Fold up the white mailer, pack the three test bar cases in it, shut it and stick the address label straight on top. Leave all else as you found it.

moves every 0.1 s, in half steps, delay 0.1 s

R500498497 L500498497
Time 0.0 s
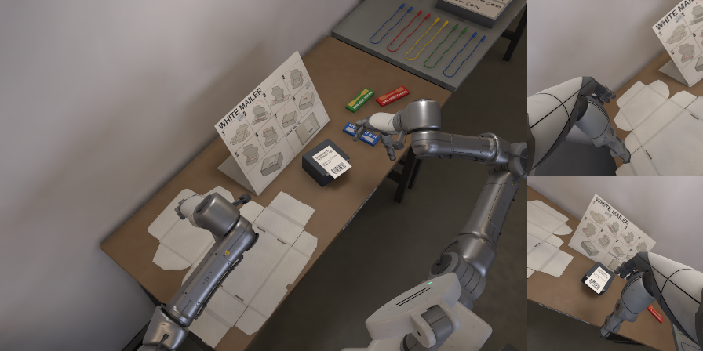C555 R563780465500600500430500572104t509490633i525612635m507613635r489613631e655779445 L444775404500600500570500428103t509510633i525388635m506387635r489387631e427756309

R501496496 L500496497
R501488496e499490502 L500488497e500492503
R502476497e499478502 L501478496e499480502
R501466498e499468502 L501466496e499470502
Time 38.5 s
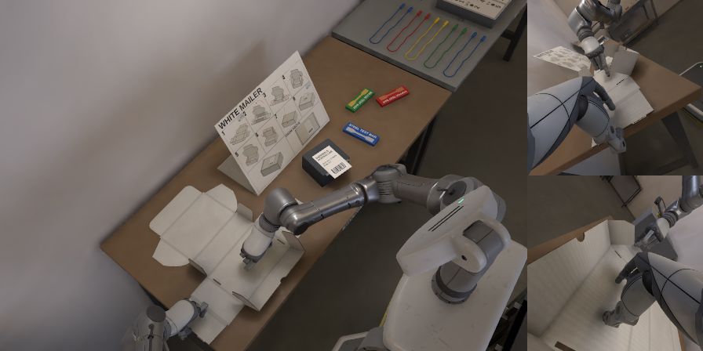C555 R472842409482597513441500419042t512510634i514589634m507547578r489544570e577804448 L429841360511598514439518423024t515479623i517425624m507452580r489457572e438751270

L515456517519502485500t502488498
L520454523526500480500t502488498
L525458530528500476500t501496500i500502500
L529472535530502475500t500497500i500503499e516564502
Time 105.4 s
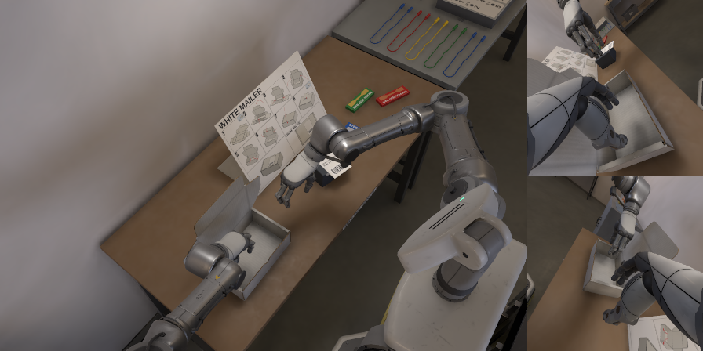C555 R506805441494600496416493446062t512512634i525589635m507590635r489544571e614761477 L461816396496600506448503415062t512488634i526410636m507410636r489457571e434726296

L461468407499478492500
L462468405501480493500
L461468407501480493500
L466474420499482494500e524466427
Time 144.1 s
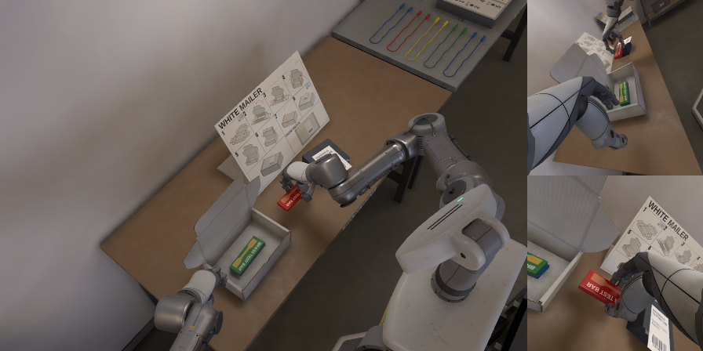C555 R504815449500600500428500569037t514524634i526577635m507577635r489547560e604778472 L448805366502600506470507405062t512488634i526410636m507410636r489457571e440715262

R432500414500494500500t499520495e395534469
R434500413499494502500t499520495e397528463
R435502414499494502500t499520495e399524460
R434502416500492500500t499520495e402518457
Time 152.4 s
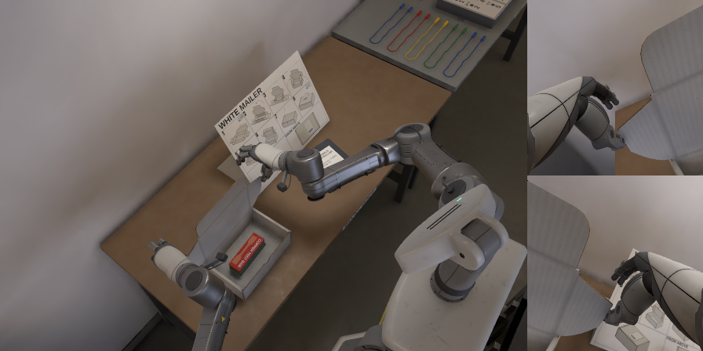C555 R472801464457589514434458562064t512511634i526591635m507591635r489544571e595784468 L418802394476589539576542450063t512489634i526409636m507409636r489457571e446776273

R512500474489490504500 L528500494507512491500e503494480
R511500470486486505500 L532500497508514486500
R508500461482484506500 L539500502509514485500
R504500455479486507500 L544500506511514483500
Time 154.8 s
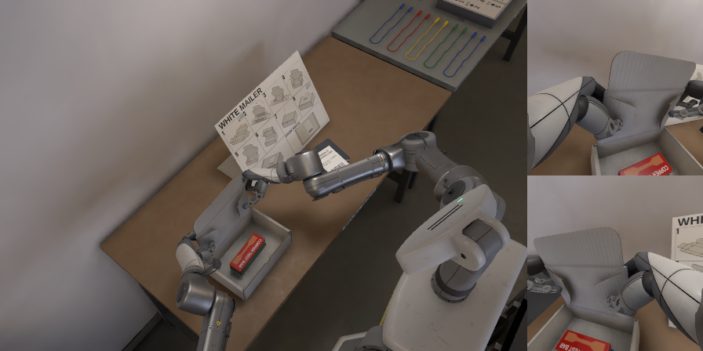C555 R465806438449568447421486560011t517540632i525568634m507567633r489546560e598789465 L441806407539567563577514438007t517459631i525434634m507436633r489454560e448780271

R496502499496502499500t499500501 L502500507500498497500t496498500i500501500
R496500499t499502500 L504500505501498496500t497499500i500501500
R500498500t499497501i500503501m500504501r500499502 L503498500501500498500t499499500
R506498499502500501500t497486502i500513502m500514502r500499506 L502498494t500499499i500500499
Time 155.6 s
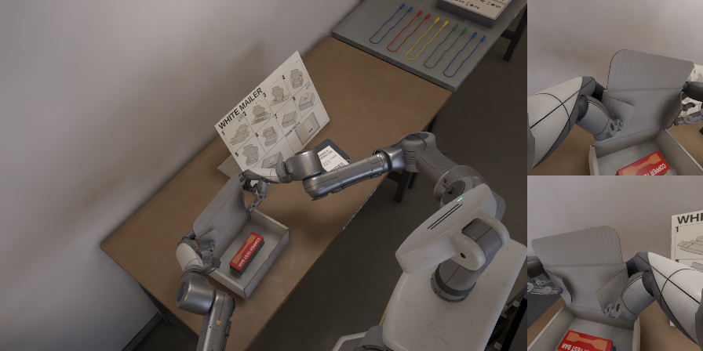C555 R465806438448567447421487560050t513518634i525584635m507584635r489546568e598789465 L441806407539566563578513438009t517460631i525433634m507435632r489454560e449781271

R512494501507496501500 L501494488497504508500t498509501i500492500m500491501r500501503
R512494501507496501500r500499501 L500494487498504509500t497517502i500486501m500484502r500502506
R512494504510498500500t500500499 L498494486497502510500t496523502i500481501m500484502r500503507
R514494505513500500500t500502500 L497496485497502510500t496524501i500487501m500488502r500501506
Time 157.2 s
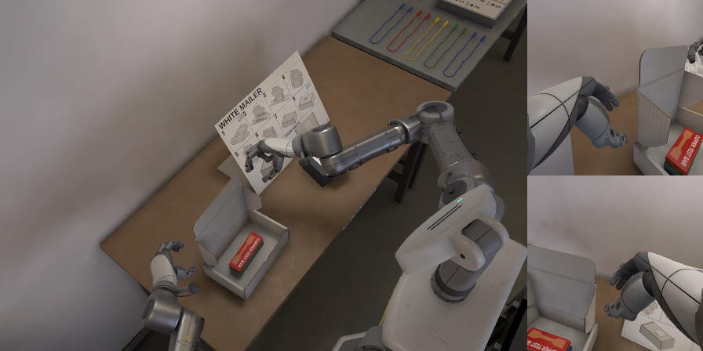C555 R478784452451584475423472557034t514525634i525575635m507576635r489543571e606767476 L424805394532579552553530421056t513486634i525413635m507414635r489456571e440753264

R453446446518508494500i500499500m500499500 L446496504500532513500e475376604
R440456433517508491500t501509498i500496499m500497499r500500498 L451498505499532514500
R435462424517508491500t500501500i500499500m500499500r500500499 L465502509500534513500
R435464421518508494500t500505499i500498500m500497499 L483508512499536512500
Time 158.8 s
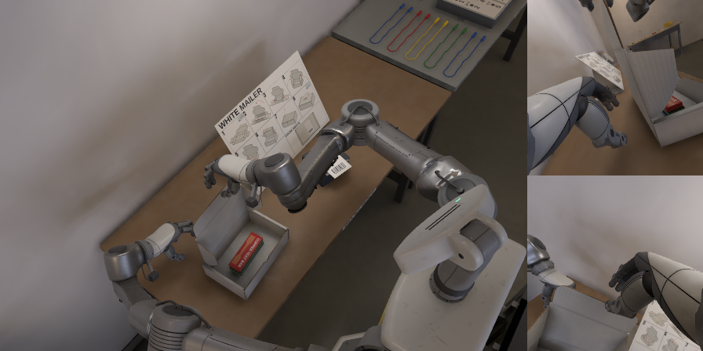C555 R453764425461592505426465558027t515529634i525572636m507572636r489543571e552755468 L425820412538591516451534420055t513485634i525414635m507414635r489456571e441747326

L567548547t500499500
R502498497 L564546545t500500499i500501500
L544528529t500500501
L517508508t500499500
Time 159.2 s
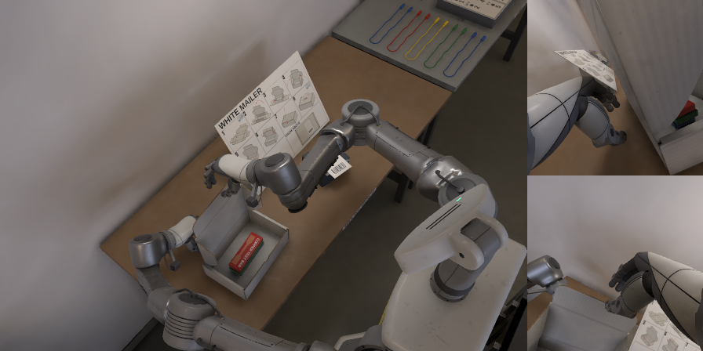C555 R454764425460592505426465558027t515529634i525572636m507572636r489543571e552755467 L438831423537592514448534422049t513482634i525417635m507416635r489456571e446754334

L504498498
hold
hold
hold
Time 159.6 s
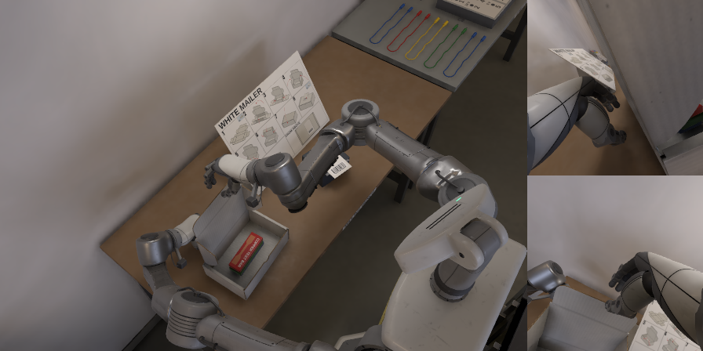C555 R454764425460592505426465558027t515529634i525572636m507572636r489543571e552755467 L440832424537592515448534421048t513481634i525418636m507416635r489456571e446754334

L504496495
hold
hold
hold
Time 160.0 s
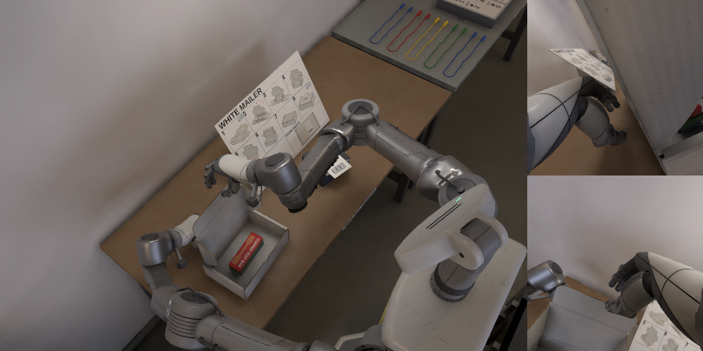C555 R454764425460592505426465558027t515529634i525572636m507572636r489543571e552755467 L440832424537592515448534421048t513481634i525418636m507416635r489456571e446754334

R494528501500494500500t500501500i500498500m500498500 L507498491500498500500
R486554502500488500500t500502500i500497500m500497500 L512498484500496500500
R489556501500490500500t501505500i500494500m500494500 L514498483500494500500
R497542500t501505500i500494500m500494500 L516500482500494500500
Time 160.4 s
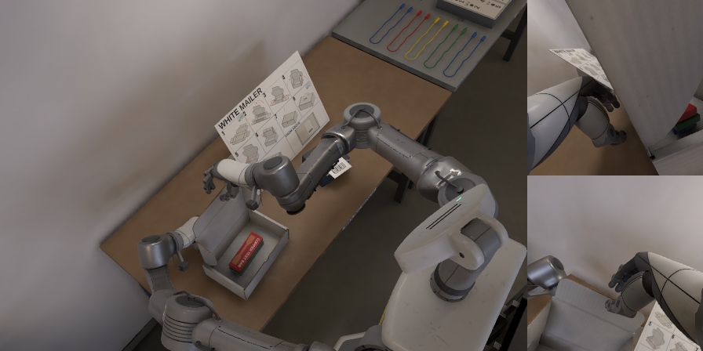C555 R452772425461592503423466554023t515531634i525570636m507570636r489543571e554759467 L441832422537592515450534420048t513481634i525418636m507416635r489456571e444752331

R503522500t501504500i500494500m500494500 L516500482500494500500
Rt501504500i500494499m500494499 L515498484
R501500498t501504500i500494499m500494499 L510498487500498500500
Rt501504500i500494500m500494500
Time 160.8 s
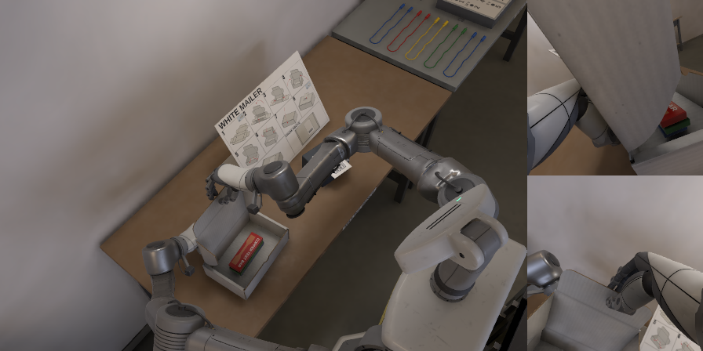C555 R451776425460592502423465553010t516536634i525562635m507562635r489543571e556763467 L444832419536592517452533419048t513481634i525417636m507416635r489456571e441749326

Rt501504500m500495500 Li501500499
R504498498500500503500t501504500i500495500m500495500 L503498500
R516500489509500512500t500506498i499496498m500497498e512512501
R530502481517500524500t502521491i497489495m499491494r500500498e521528499
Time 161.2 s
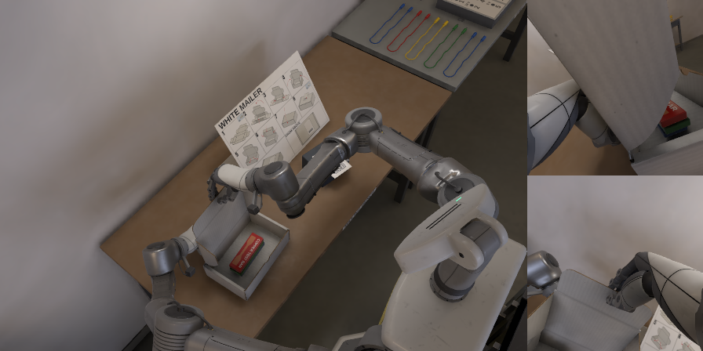C555 R452776425459591503424463553002t517539635i526557636m507556636r489543571e556763467 L444832419536592517453533418048t513481634i526417635m507416635r489456571e441749325

R545506469522500530500t504535482i496483491m498485490r500500497e528544496
R554508463521500532500t505538479i495481490m498483489r500500497e529552492
R550510465521500532500t505537480i493481490m498482489r500500497e529552489 Li500500501
R539512472521500532500t505537480i490483491r500500497e528550486
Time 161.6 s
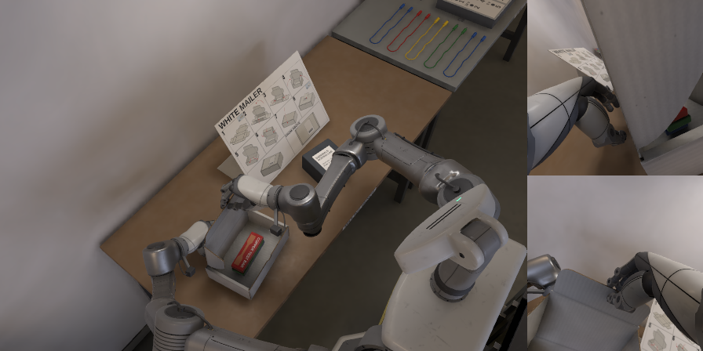C555 R460777420441579516434441546000t517542633i530555634m508556634r489543568e561771466 L444832419536592517453533418048t513481634i526417635m507416635r489456571e441749325

R528516476521498532500t505536480i492482491r500500497e527542488
R522518482521498532500t505536481i492481491r500501497e526538490
R513520490521500532500t505535481r500501497e523532490
R501524498522500530500t504535481i494479490r500501497
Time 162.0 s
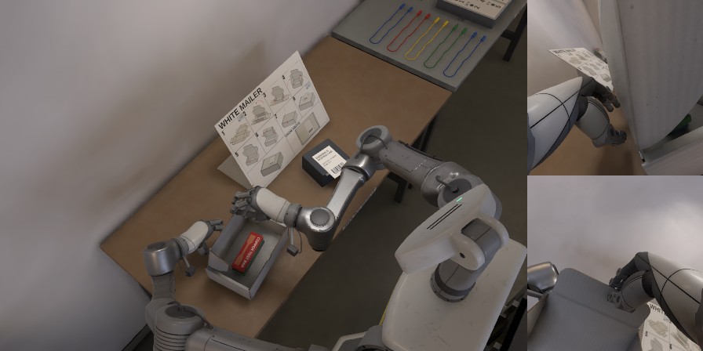C555 R465779416424559527450421535000t518544633i527557635m506557635r489544564e567780464 L444832419536592517453533418048t513481634i526417636m507416635r489456571e441749325

R490530503521500529500t504534482m499480488r500501497
R484538508519500528500t504534482i492478489
R481542511517500524500t504532483m499479487r500501499
R479544514515498519500t504532483r500502499e496510492 Li500500499
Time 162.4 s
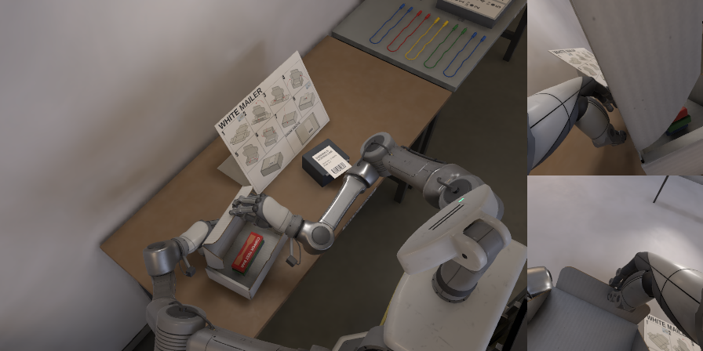C555 R464783417414537535469408523000t518545632i527557635m506557635r489545561e570786462 L444832419536592517453533418048t513481634i526417636m507416635r489456571e441749325

R480544512513498515500t504533482e491506493
R484538511509500512500t503526488i494484493m499484492e492508491
R498510503496500495500t501510496i498495498m500495498r500499500e500502497
R508480496484502478500t500501499i501501500m500501500e505490509
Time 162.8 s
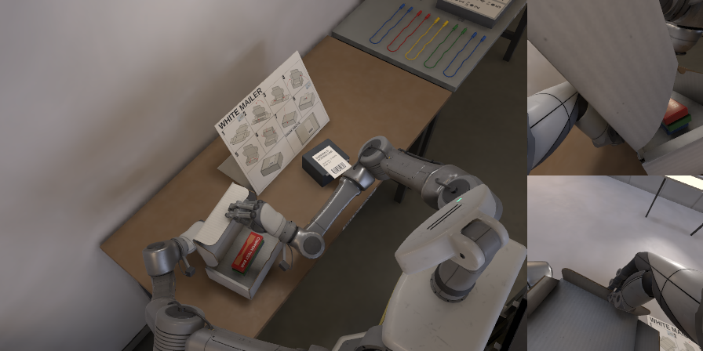C555 R460790419410525536479403515000t517543633i524556635m507557635r489547560e569788460 L444832419536592517453533418048t513481634i525417635m507416635r489456571e441749325

R513464493479500468500t500501499i503502500r500499501
R512462491479500468500t500501499m499501500
R511464493479500468500i501501500m499501500 Li500500501
R513464490478500470500t500498500i501503500m499503500e485476509
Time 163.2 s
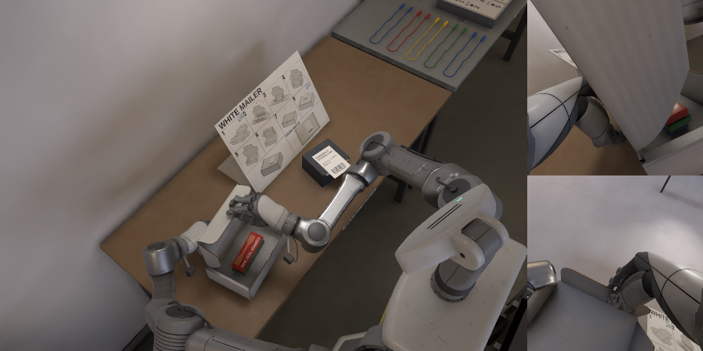C555 R462784418419549531459414529001t517541633i527558635m506559635r489546561e570785462 L444832419536592517453533418048t513481634i525417635m507416635r489456571e441749325

R525456481479500471500t499493500i501509500m500508500r500499503e477474507
R534450476481498470500t498489501i499511500m501511500r500499506e475470509
R513454490481488475500t498488501i499512500m501511500r500498507
R484458508482478484500t498488501i498511500m501511500r500499506
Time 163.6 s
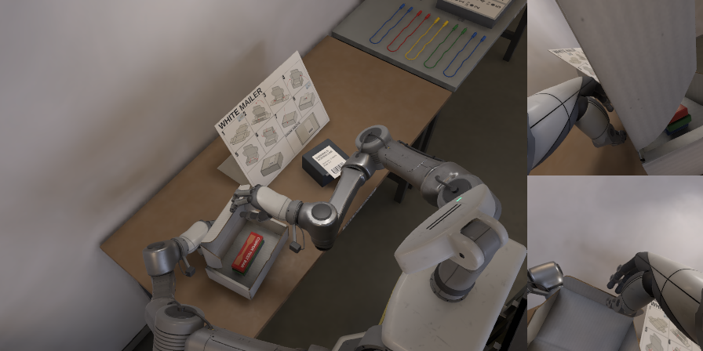C555 R467776414431570519440430540019t516533633i527568635m506568635r489545565e566780464 L444832419536592517453533418048t513481634i525417636m507416635r489456571e441749325

R467464520483474486500t498489500i499511500m500510500r500499504
R464468523483474486500t498490500i499510500m500510500r500500503 Li500500499
R466478524478478486500t499494500e519442530
R465492526475484483500r500500501e512446524
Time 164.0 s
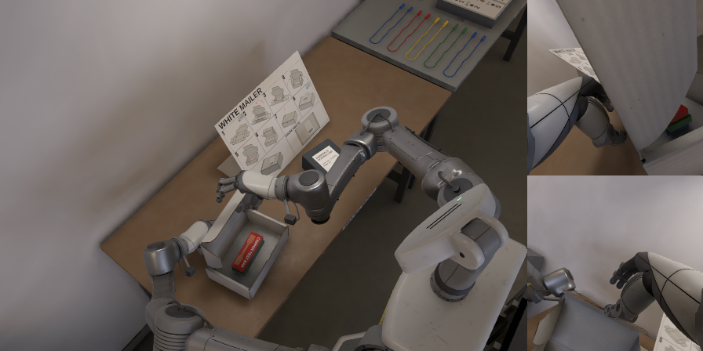C555 R461770417439579498426443536045t514520634i526581635m507581635r489544571e569768471 L444832419536592517453533418048t513481634i525417635m507416635r489456571e441749325

R464506527475490480500
R466514527475492480500
R478508518484496488500 Li500500501
hold
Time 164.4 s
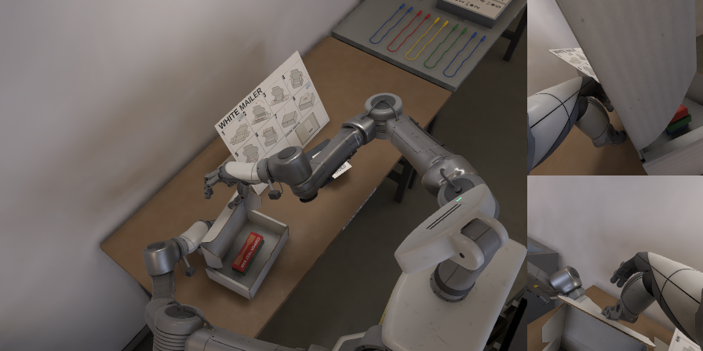C555 R454772422452585478416462538049t513518634i526583635m507583635r489544571e570758475 L444832419536592517453533418048t513481634i525417635m507416635r489456571e441749325

hold
hold
R516512489494496495500 L505498491500492500500
R532526479489490491500 L507498485500484500500
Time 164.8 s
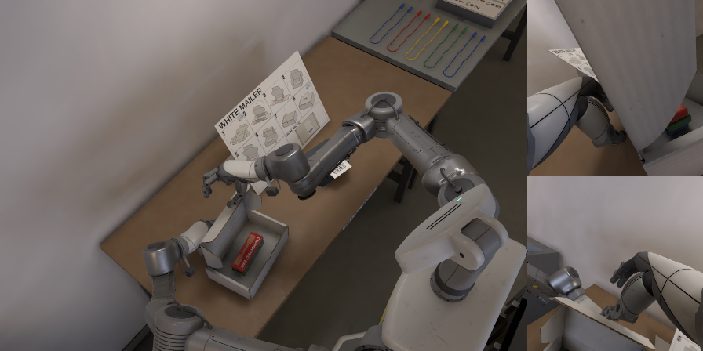C555 R454772422452585477416463539049t513518634i526583635m507583635r489544571e570757475 L444832419536592517453533418048t513481634i525417636m507416635r489456571e441749325

R540530475489488489500 L505498486
R542532472487488487500 Li501500499
R553542468482492484500e528502506
R563556465480496480500 L503498500
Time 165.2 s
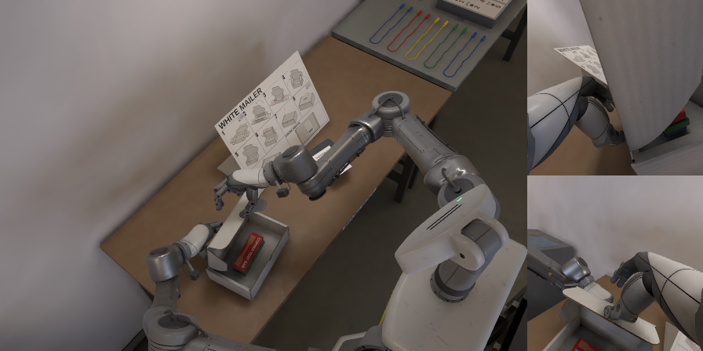C555 R463779416462586465410474535048t513520634i526583635m507583635r489544571e575758476 L445832417535592519459533415048t513481634i526417635m507416635r489456571e439748320

R561564464486498482500
R553566468493498487500
R536558477501500498500t499497500 Li500500501
R521548486507500508500t499495500i500501500m500501500
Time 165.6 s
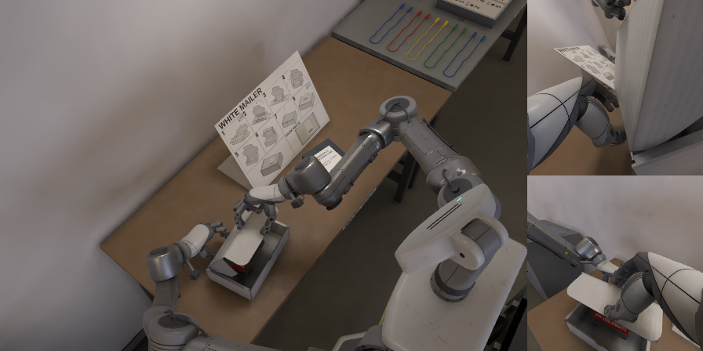C555 R475793409472586457407487535047t514520634i526583635m507583635r489544571e582764476 L445832417535592519459533415048t513481634i526417635m507416635r489456571e439748320

R505540494511500509500t499493500i500505500m500505500 Li499500501
R494534498512502507500t499497500i500502500m500502500
R494524501513502513500e504532485
R500514500512502517500m500498500
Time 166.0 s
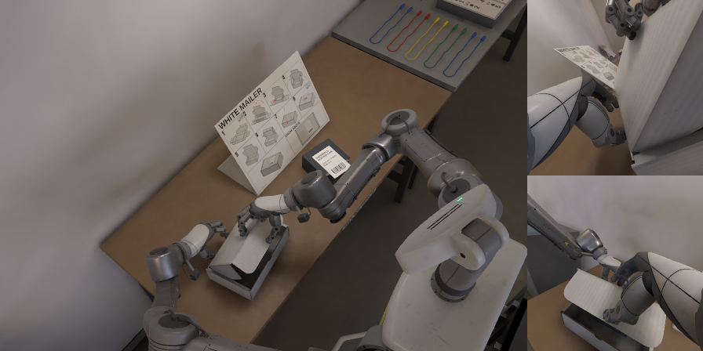C555 R476801408467587464409479535057t512513634i526586635m507587635r489544571e585774473 L445832417535592519459533415048t513481634i525417636m507416635r489456571e439748320

R504510498512502520500t500502500i500499500 Li501500499
R504510498514500521500i500498500
R504512498514502521500t501505500i500497500m500497500
R505514496514504521500t501505500i500497500
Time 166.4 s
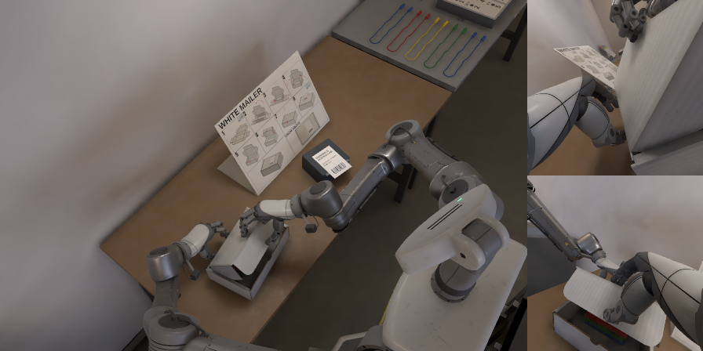C555 R476803408454585472413464533054t513514634i526584635m507585635r489544571e589782469 L445832417535592519459533415048t513481634i526417635m507416635r489456571e439748320

R508516496516504522500t500504500i500499500m500499500
R508518496516502522500t501516498i499493499m500494499r500500498
R508520496513502523500t503531493i499485497m500486496r500500497
R509522495511502521500t504542487i498479495m499480494r500500497
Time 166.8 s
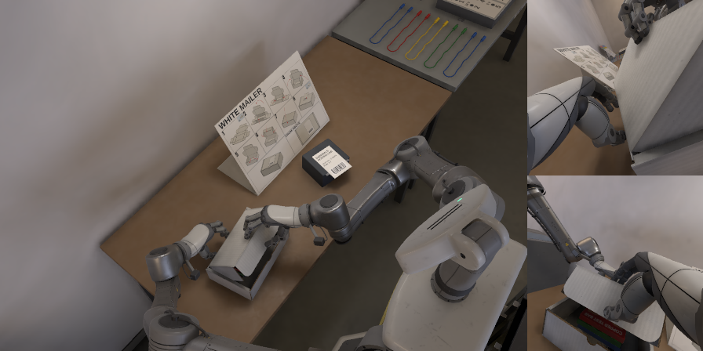C555 R477806408442579482420448530044t514521634i525581635m507581635r489544570e596793463 L445832417535592519459533415048t513481634i526417635m507416635r489456571e439748320

R512524494511504519500t502529490i498484496m499486495r500500497e535544461 Li500500501
R512524494511504519500t499514496i499487498m499488498r500500497e535540461
R512524494512504520500t497500501i500492499m500493499r500500497
R512526494514506518500t497498501i500496500m500496500
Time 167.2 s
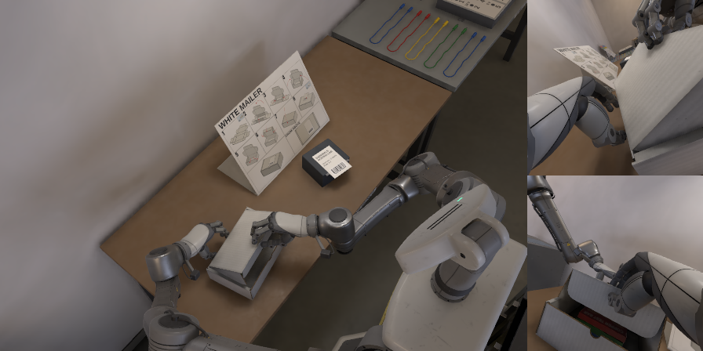C555 R479811406431572489429435527011t518542629i525570634m506570633r489544566e604802454 L445832417535592519459533415048t513481634i526417636m507416635r489456571e439748320

R509526495512506514500t499501499i500501499m500501499r500500501
R508524496509506507500t501503498i499503499m500503499r500500502 Li500501499
R502516497503506492500
R498506499498504480500i500501500
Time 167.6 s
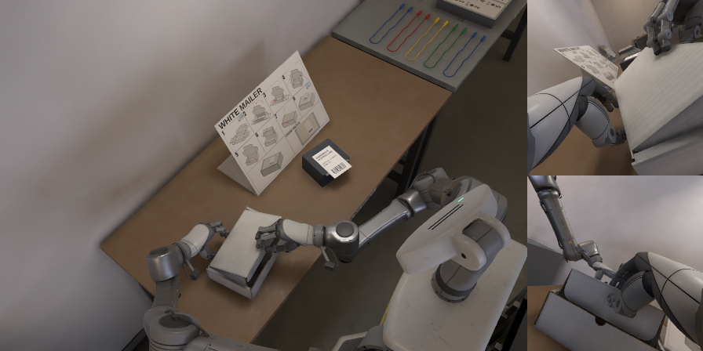C555 R482816405426567498435429525015t517541629i525572633m506573633r489544567e610810445 L445832417535592519459533415048t513481634i525417636m507416635r489456571e439748320

R497504500494502472500
R497504500493502469500e452468539
R496502499493502469500t501504499m500498500 Li501500500
R496504499492502471500t498491504i501505502m500505503r500500504
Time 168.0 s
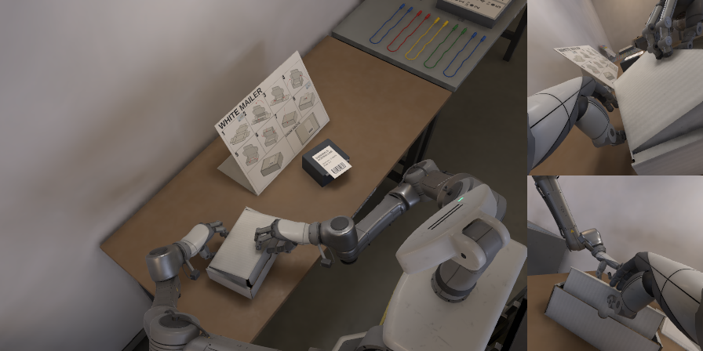C555 R482817405440580495423444530019t517538630i525572633m506574632r489544567e603806450 L445832417535592519459533415048t513481634i525417635m507416635r489456571e439748320

R498506499493502469500i501506502
R498508499495502468500t499497502i500503501m500502502r500500502
R500506497495500468500t499494501i500498501m500496501r500500501e445466525
R500506497493500467500t499496501i500499501m500501501 L500496500
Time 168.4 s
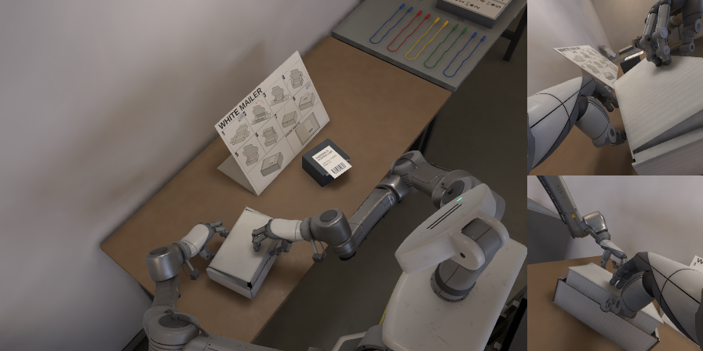C555 R482819405459591491413464533030t516532633i525577635m507578635r489544571e594801455 L445832417535592519459533415048t513481634i525417635m507416635r489456571e439748320

R500506497493502467500t500499500i500501500m500501500 L489492507i501500501
R498506499493502467500t500499500i500498499m500496499 L479484507t500499500i500501500m500502500
R496506499494500465500i500498500m500493500 L474464485499496507500t501495500i500505500m500505500
R496506499493500464500i500498500e442460516 L473446456497492513500t501492500i499506500m500508500
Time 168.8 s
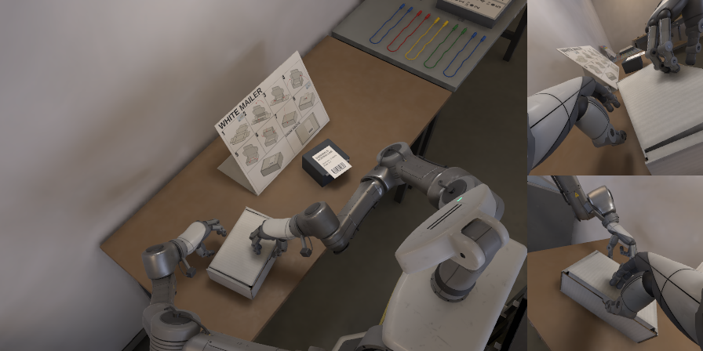C555 R483822405482597486407488535031t515529634i525575635m507577635r489543571e583794459 L442830418534592519459533415047t513481634i526418635m507418635r489456571e440747322

R497506498490500464500m500495500 L475434440497490513500t501491500m500505500
R498502499489500469500 L479434438497492513500t501497500i500505500m500505500
R500482500493500479500 L491438440496492515500t500497500i500505500m500504500
R502464501499498494500t500501500i500499500 L505446441495492514500t500497499i500503499m500502499
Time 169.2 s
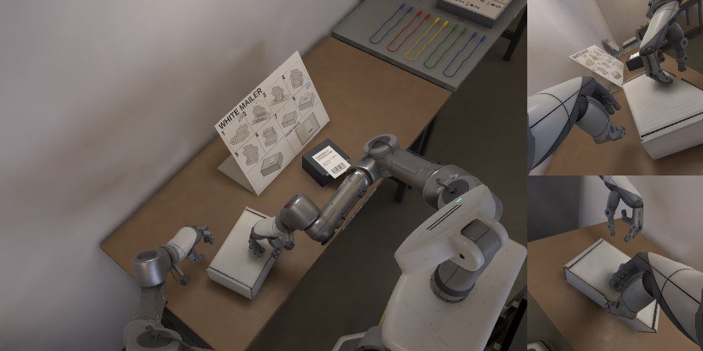C555 R483823404506598479407513535029t515528634i525574635m507571635r489543571e573787462 L436817406523595519461527412032t515473634i526425636m507425635r489456571e435732307

R505456509507492508500t500502500 L528454438496494512500t501486497i499507498m500506498r500500498
R512458517513486515500t500507498i500497499m500498499r500500498 L543460435496494512500t500499500i500501500m500501500r500500501
R517460521516484518500t500501500i501500500m500501500r500500501 L553466435496492512500t500497500i500502500m500502500r500500499
R516462522516484518500i500499500r500500501 L552470439496492512500t500491497i500506499m500506498r500500498
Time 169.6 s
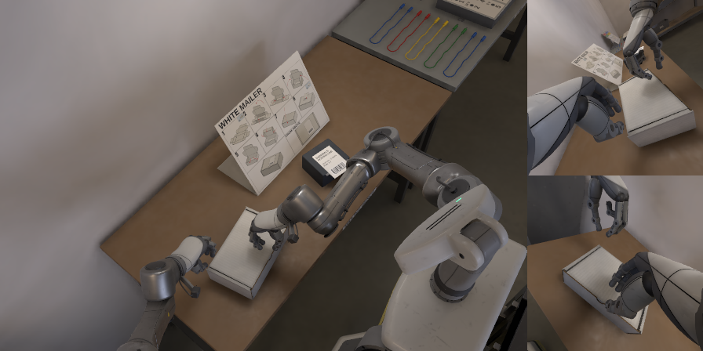C555 R484814407501599486404505529023t516532633i525572635m507570635r489544570e572782465 L442808393512598517464521409021t516466633i525429635m507429635r489456571e434719291

R514464524516484518500i500500501r500500501e532472525 L535480461497496508500t499503501i500499501m500499501r500500501
R514466524516482518500
R514466524515482517500 Lr500500502
R514468521513484515500m500501500
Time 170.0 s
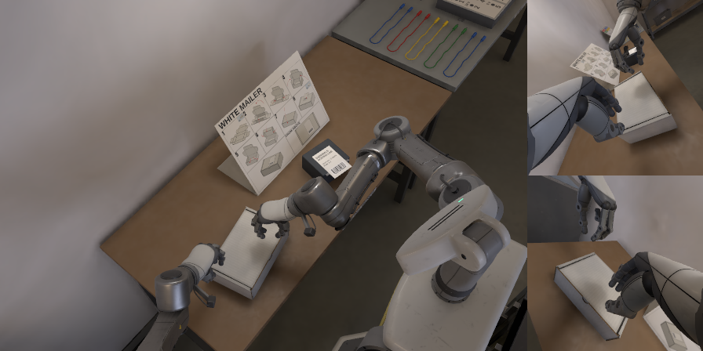C555 R486806413489599498402489516026t515530634i526572636m507572635r489543571e579777470 L447805386506598516466517408023t515469634i525429636m507429635r489456571e436712283

R510478513509490512500
R506490502 Lt500501500
hold
hold
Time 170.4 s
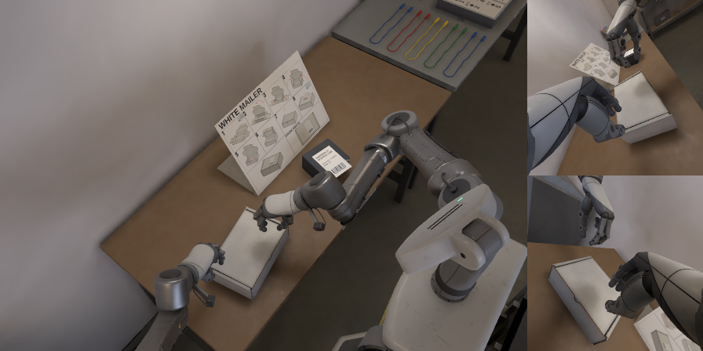C555 R487802415482598502402482509027t515529634i526572636m507572635r489543571e585774472 L447805386507598516466517408026t515471634i525428636m507428636r489456572e436712283

hold
hold
L503500500
hold
hold
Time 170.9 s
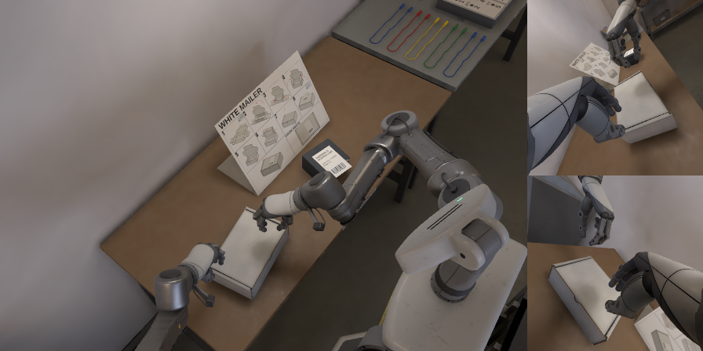C555 R487803415482598502402482509027t515529634i526572636m507572635r489543571e585774472 L447805386507598516466517408026t515471634i525428636m507428636r489456572e436712283

hold
B500498495
B499494481
L503498502 B499488463
B498483450
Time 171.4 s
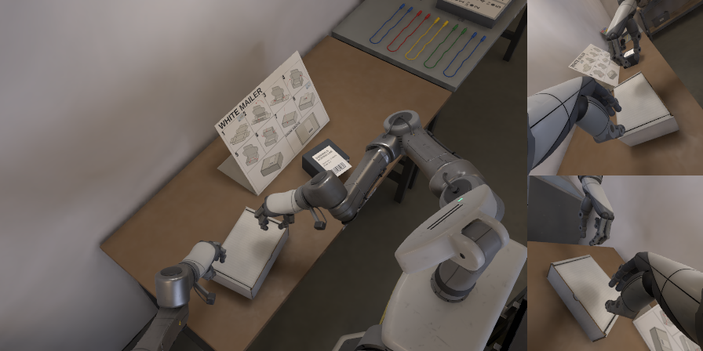C555 R490802417483598503402483512027t515529634i526572636m507572635r489543571e589774473 L449805390507598516464518408026t515471634i525428636m507428636r489456572e435712288

B498481445
B498482448
B499486458
B499492476
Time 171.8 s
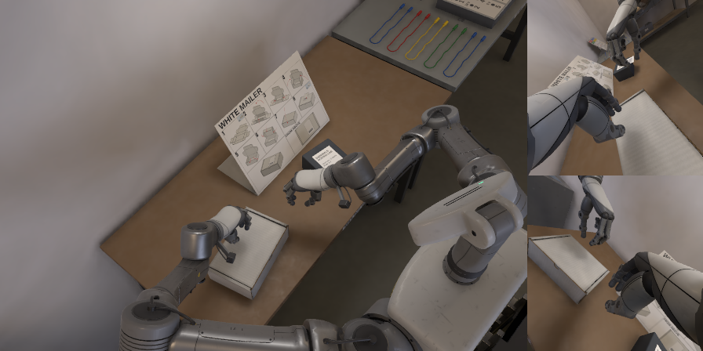C555 R511803437483598505405482527027t515529634i526572636m507572635r489543571e617774476 L466805416509599514450517415026t515471634i525428636m507428636r489456572e437712316

hold
hold
hold
hold
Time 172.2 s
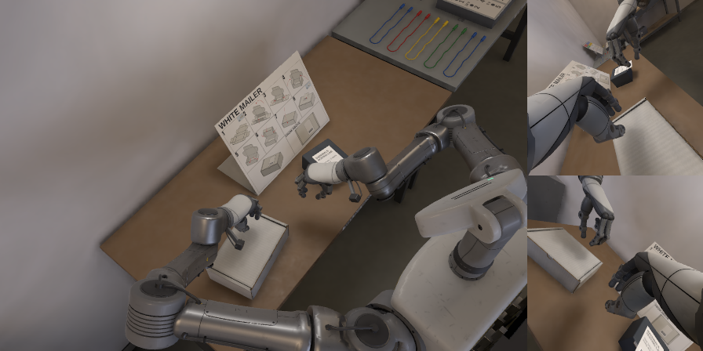C555 R517802441483598506406482530027t515529634i526572636m507572635r489543571e624774475 L471805421510599514447517417026t515471634i525428636m507428636r489456572e438712324

hold
hold
hold
hold
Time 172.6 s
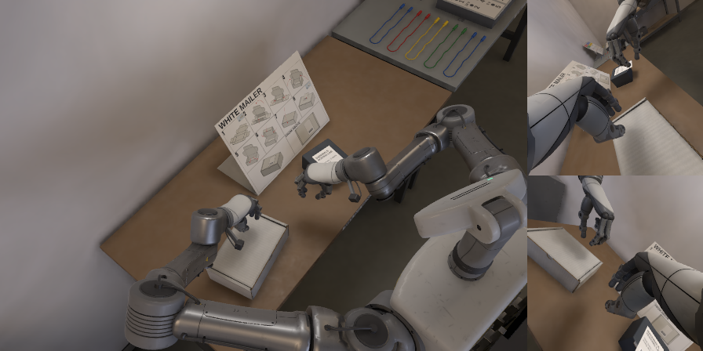C555 R517803441483598506406482530027t515529634i526572636m507572635r489543571e624774475 L471805422510599514447517417026t515471634i525428636m507428636r489456572e438712324

R476488524507510511500t500502500i500498499m500499500
R452478552514518521500
R449476559519522525500t501509498i499495499m500496499r500500498
R463480555519524525500t500501500i500499500m500498500r499500500
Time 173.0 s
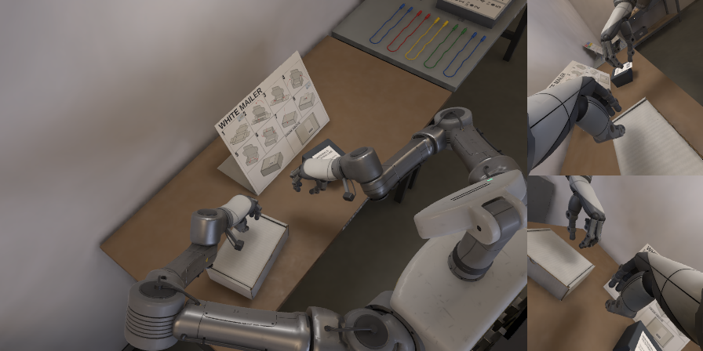C555 R511800447477597512410474535024t515531634i526570635m507572635r489543571e622777474 L471805422510598514447517417026t515471634i525428636m507428636r489456572e438712324

R499486547519524525500t500505499i500499500m500498500r500500499e514532483
R536492538520522526500t499497501i501502501m500500501r500500501e549534480
R569500531519522528500t500502500i500499500m500499500e579540470
R589506526519524528500t499497501i500501500m500500501e595540462
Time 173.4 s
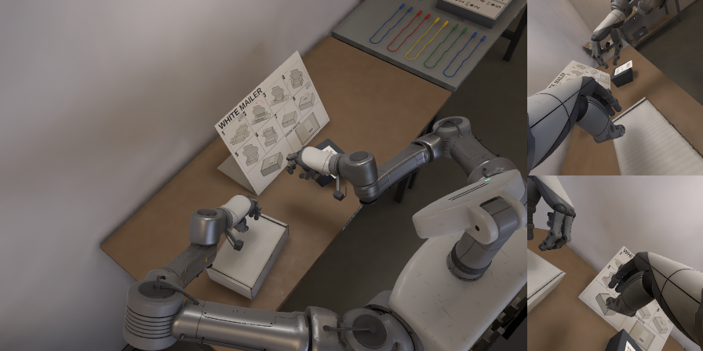C555 R509797458464588529423454545018t516535633i526569635m507569635r489543570e625783471 L471805422510598514447517417026t515471634i525428636m507428636r489456572e438712324

R596508524519524525500
R596510524519522525500
R594510525519524525500m500500499e598520452
R594510525519524525500e591510454
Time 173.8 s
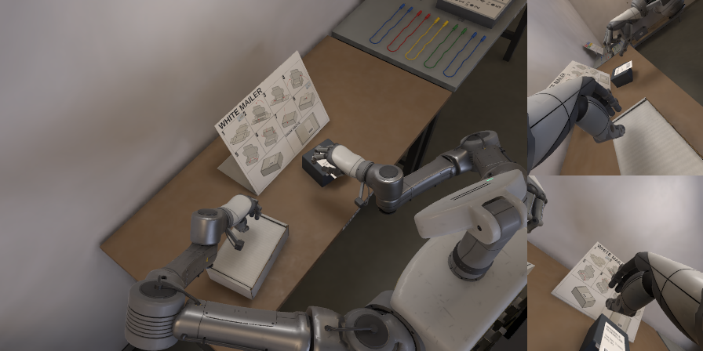C555 R528798465454576547442435549021t516532634i526570635m507569636r489543571e646791462 L471805422510598514447517417026t515471634i525428636m507428636r489456572e438712324

R593510524519524525500e587504454
R587510522518522522500e574500456
R555506515512514514500
R519502505
